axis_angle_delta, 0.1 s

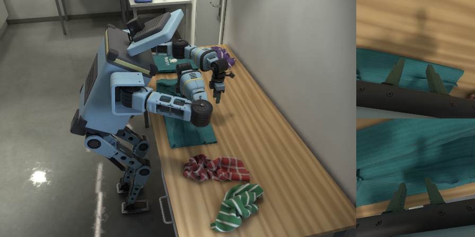R 352 -108 916, 0 0 -100, -3 -100 0, 41. L 541 -114 921, 1 0 -100, -4 -100 0, 47. Base. Camera 45 -1389 1893, 16 75 -64, 98 -21 0

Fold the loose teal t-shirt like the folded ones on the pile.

right position: 0.0 -0.1 0.0; rotation: 0.93 -0.36 0.03 0.1
left position: 0.0 -0.1 0.0; rotation: 0.99 -0.11 -0.01 0.1
base: -0.9 -2.1 0.1
